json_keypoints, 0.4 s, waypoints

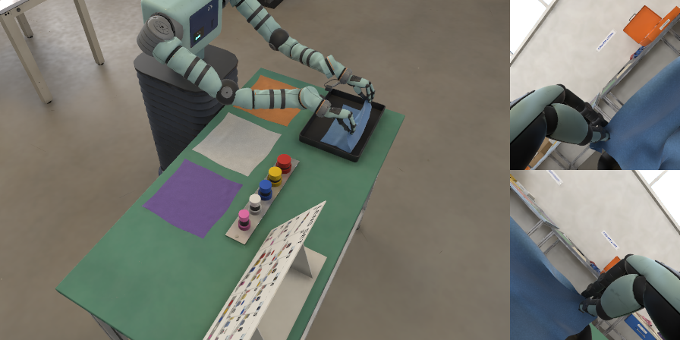R 752 -40 88, 59 1 -81, 81 1 59, 0, tips 13 30 105, 18 42 106, 3 41 106. L 751 153 90, 59 1 -81, -81 -1 -59, 0, tips 12 -32 106, 19 -42 105, 3 -40 107. Base. Camera 982 -1135 1103, -33 56 -76, 87 50 0
{"right": {"points": [681.7, -41.3, 185.3, 744.2, -40.1, 82.4, 760.3, -39.8, 94.1], "thumb": [13.0, 29.9, 105.2], "index": [18.3, 42.4, 105.6], "middle": [3.0, 41.3, 105.9]}, "left": {"points": [679.6, 151.7, 187.0, 742.5, 153.0, 84.3, 758.6, 153.2, 96.1], "thumb": [12.1, -32.3, 105.8], "index": [18.8, -41.8, 105.4], "middle": [3.1, -40.3, 106.5]}, "base": [0.0, 0.0, 0.000]}

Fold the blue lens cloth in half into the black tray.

{"right": {"points": [672.8, -41.0, 164.0, 731.8, -39.6, 59.0, 748.7, -39.4, 70.5], "thumb": [13.9, 43.3, 101.0], "index": [17.0, 34.3, 102.7], "middle": [3.9, 37.5, 104.1]}, "left": {"points": [671.3, 151.8, 165.0, 731.1, 153.1, 60.5, 747.8, 153.4, 72.0], "thumb": [13.3, -46.5, 101.3], "index": [17.2, -33.5, 102.3], "middle": [3.8, -34.8, 103.8]}, "base": [0.0, 0.3, 0.000]}
